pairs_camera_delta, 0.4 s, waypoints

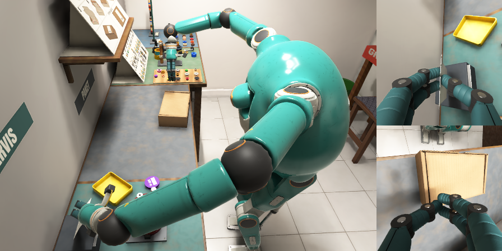R -84 -251 1397, 3 98 21, -7 21 -97, 0, tips 0 -4 145, 12 6 146, -12 5 146. L -287 241 738, -57 13 81, 75 49 45, 0, tips 0 10 145, 12 -5 147, -12 -3 146. Base. Camera 838, 0 -77 -63

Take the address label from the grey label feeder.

R: position x=+0 y=+0 z=+0 thumb thumb_x=+0 thumb_y=+2 thumb_z=+0 index index_x=+0 index_y=-1 index_z=-1 middle middle_x=+0 middle_y=-2 middle_z=+0 | L: position x=+41 y=-105 z=+81 rotation rx=-1.0 ry=-5.5 rz=+9.1 thumb thumb_x=+0 thumb_y=-6 thumb_z=-3 index index_x=+0 index_y=+4 index_z=-1 middle middle_x=+0 middle_y=+5 middle_z=-2 | base forward=+0 left=+0 turn_left=+0.0
